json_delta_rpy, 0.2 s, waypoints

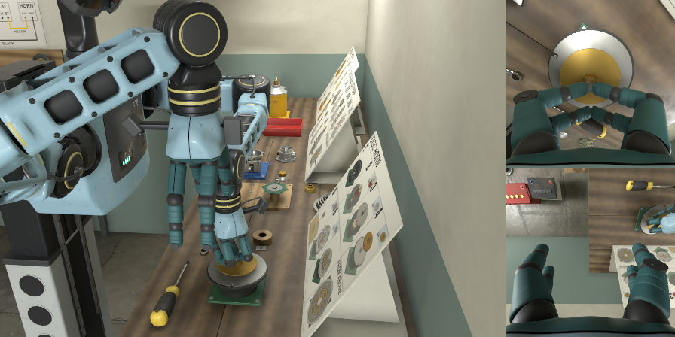R 360 -365 351, 0 0 -100, 0 100 0, 112, tips 19 -66 131, 19 66 131, -19 66 131, -19 -66 131. L 330 -86 68, 0 0 -100, 55 -83 0, 3, tips 19 9 108, 19 -10 108, -19 -5 108, -19 6 108. Base. Camera 495 -879 644, -12 90 -41, 99 12 -3

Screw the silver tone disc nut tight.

{"right": {"position": {"x": -0.2, "y": 0.6, "z": 0.3}, "rotation": {"roll": -0.1, "pitch": 0.0, "yaw": 0.0}, "thumb": {"thumb_x": 0.0, "thumb_y": 0.1, "thumb_z": 0.0}, "index": {"index_x": 0.0, "index_y": -0.2, "index_z": 0.1}, "middle": {"middle_x": 0.0, "middle_y": -0.1, "middle_z": 0.1}, "ring": {"ring_x": 0.0, "ring_y": 0.1, "ring_z": 0.1}}, "left": {"position": {"x": -4.2, "y": 12.7, "z": -1.5}, "rotation": {"roll": 0.0, "pitch": 0.1, "yaw": -38.5}, "grip": 0.00, "thumb": {"thumb_x": 0.0, "thumb_y": -4.6, "thumb_z": -2.5}, "index": {"index_x": 0.0, "index_y": 6.0, "index_z": -4.0}, "middle": {"middle_x": 0.0, "middle_y": 7.0, "middle_z": -5.0}, "ring": {"ring_x": 0.0, "ring_y": -5.7, "ring_z": -4.4}}}
